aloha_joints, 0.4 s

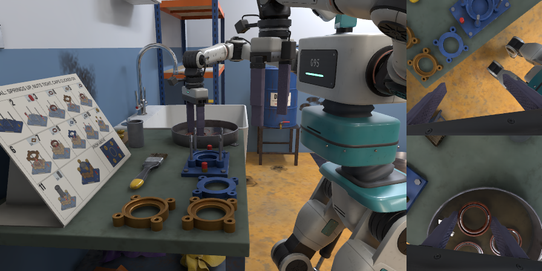R joints 106 50 -106 104 -81 84 36, 457 -246 34, 0 0 -100, 27 -96 0, 74. L joints 119 46 -88 120 119 -99 34, 333 166 182, 1 0 -100, -68 -73 -1, 128. Torso joints 304. Base. Camera 583 832 331, -13 -95 -27, -99 15 -2
[2.081, 0.798, -1.528, 2.097, 2.083, -1.736, 0.595, 1.00, 1.847, 0.878, -1.852, 1.810, -1.415, 1.464, 0.625, 0.57, 0.304, 0.000, 0.000, 0.000]

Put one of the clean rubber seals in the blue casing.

[2.022, 0.803, -1.537, 2.041, 2.010, -1.743, 0.421, 0.97, 1.895, 0.870, -1.815, 1.796, -1.367, 1.530, 0.623, 0.57, 0.304, 0.000, 0.000, 0.000]
